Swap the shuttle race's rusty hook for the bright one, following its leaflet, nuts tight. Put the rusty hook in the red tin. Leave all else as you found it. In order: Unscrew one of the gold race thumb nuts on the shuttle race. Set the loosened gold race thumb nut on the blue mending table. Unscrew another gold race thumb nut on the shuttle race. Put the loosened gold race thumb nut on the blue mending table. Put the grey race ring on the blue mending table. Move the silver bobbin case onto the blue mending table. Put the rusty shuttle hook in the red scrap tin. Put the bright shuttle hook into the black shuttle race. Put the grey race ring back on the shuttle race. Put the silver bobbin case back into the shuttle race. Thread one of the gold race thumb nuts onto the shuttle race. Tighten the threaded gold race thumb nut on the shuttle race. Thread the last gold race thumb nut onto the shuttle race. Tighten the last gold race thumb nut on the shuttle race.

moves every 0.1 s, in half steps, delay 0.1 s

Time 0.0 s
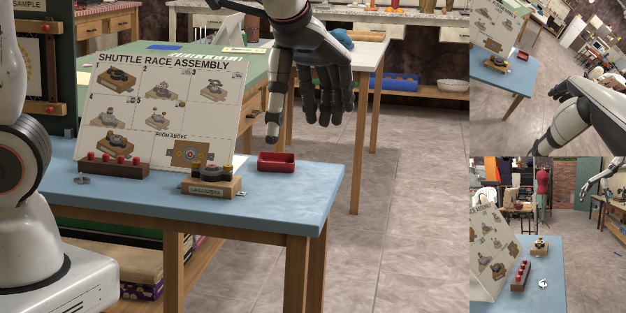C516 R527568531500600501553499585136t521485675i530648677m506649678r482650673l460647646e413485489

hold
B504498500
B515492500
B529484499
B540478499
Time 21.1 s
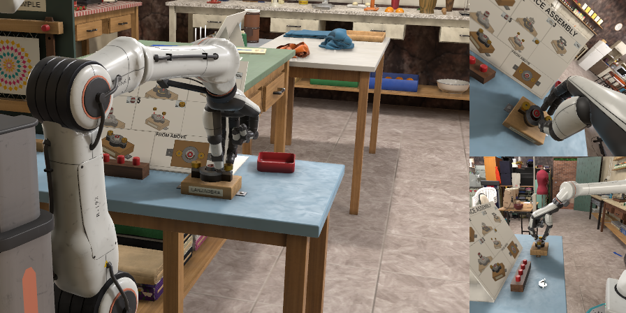C516 R496613625502600506527494596021t522546677i534588678m509588678r486557594l470556584e440551497

R544498489
R543500479t495504499
R525500474
R501500475
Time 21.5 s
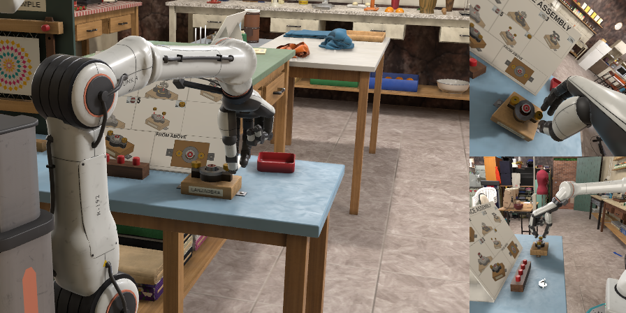C516 R504613622501600506527494596022t521545677i534588678m509588678r486557594l470556584e441551500

R478498482t501500500
R464498493t501500500
R456500505
R458500517i500492498
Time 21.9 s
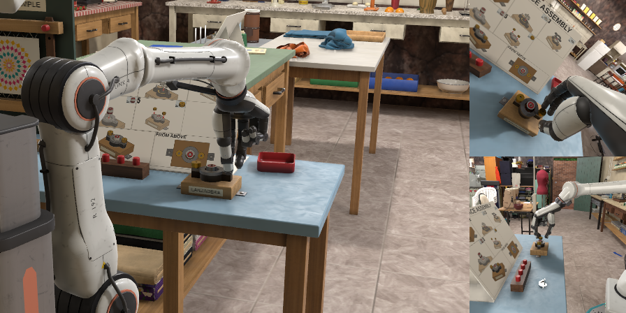C516 R499613620502600507527493596024t521545677i534594679m509587678r486557594l470556584e439551496

R475500523i499493499
R492502524i500498500
R518500516i500501501
R537498504i500502500
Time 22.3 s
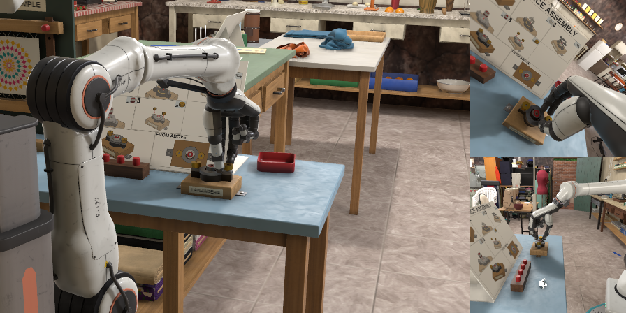C516 R496613625502600506527494596021t521545677i534586678m509588678r486557594l470556584e440551497

R543498491
R542500481t495504499
R524500476t496506498
R503500473t499502499
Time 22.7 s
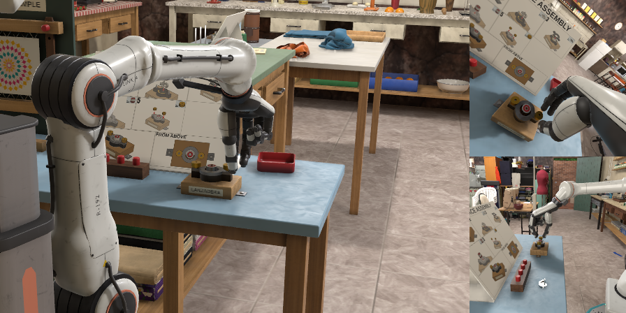C516 R504613622501600506527494596022t521544677i533588678m509588678r486557594l470556584e441551500

R480498481
R464498493t501499501i500499500
R454500506i500495499
R460502515i500491498
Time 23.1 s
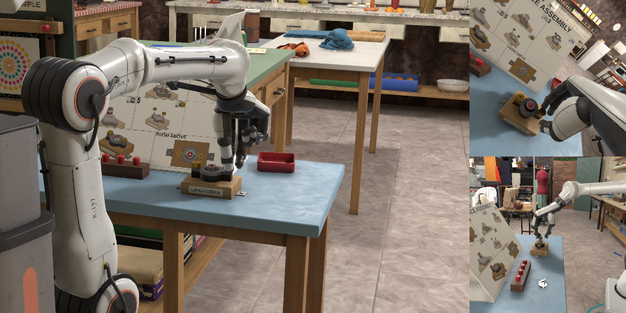C516 R499613620502600507527493596024t521545677i534594679m509588678r486557594l470556584e439551496

R485502513i499493499
R511502506i500499500
R518500499i500501500
Ri500502500
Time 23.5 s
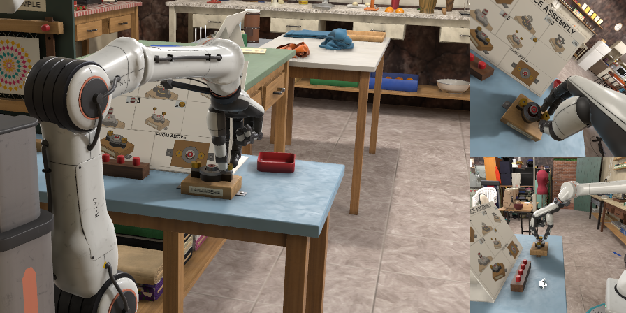C516 R498613622502600506527494596021t521545677i534586678m509588678r486557594l470556584e440551496

R501500499
R500500500
hold
R500498500500502500500
R500498500500504500500
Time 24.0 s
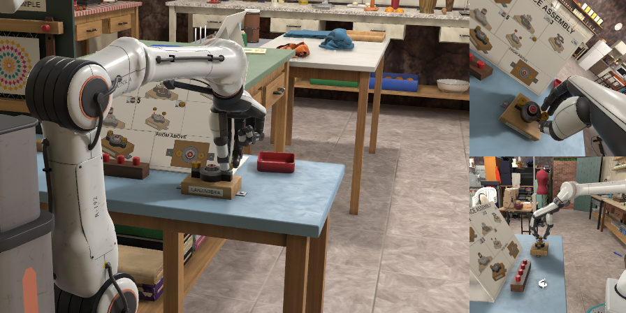C516 R499613622501600506527494596022t521545677i533588678m509588678r486557594l470556584e440551497

R500498500500510500500
R499498499500518500500
R499498499500514500500
hold
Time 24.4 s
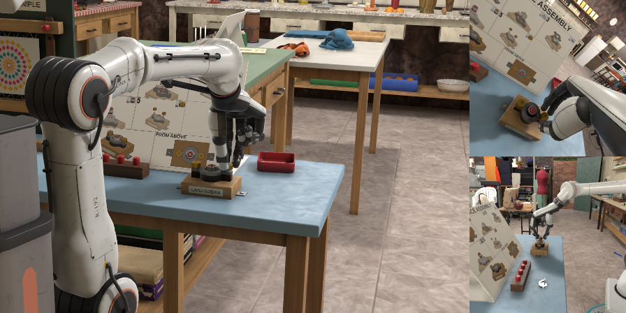C516 R498613622501600506535494594022t521545677i533588678m509588678r486557594l470556584e440551496

R501500499
hold
Rt500504499i500498500m500498500
Rt500507499i500496500m500495500
Rt500506500i500496500m500495500
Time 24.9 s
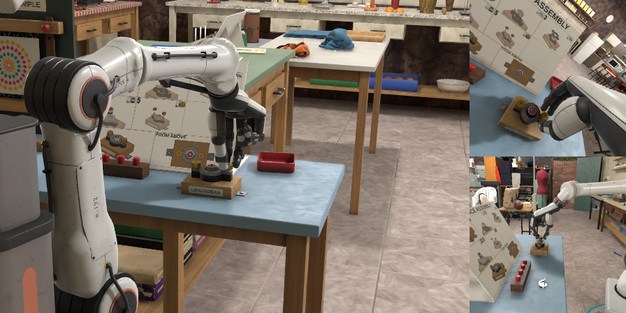C516 R499613622502600506537494593019t521547677i533587678m509587678r486557594l470556584e440551496

R499500499500498500500t500501500i500495500m500498500
R500500497500496500500i500499500
R501500499500480500500t501506498i500498499m500496498r500500498l500500499
R501500499500462500500t501512496i499496498m500493497r500500496l500500496
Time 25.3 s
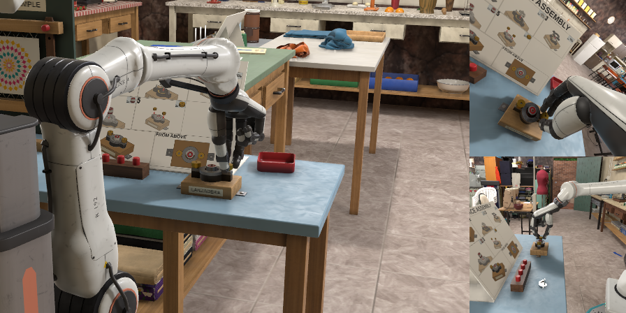C516 R498613622502600506533494594015t521548677i534584678m509585679r486557594l470556584e440551496

R503500497500454500500t501516495i499493497m500492496r500500496l501501496
R503498497499448501500r500500496l501501496
R501496499500442503500t499513496m500493497r500500496l501501497
R503496500501440504500r500500496l501501497
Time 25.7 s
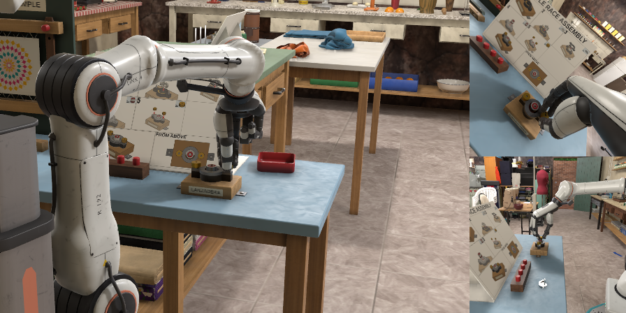C516 R499613622501600505497495600011t524552676i534584677m509583677r486557589l470557580e442551502

R501496501500436503500t497512496r500501496l500501497
R500496500500430503500m500496498r500501496l500501497
R500496500500424503500
R503498500499418501500r500501496l500501497
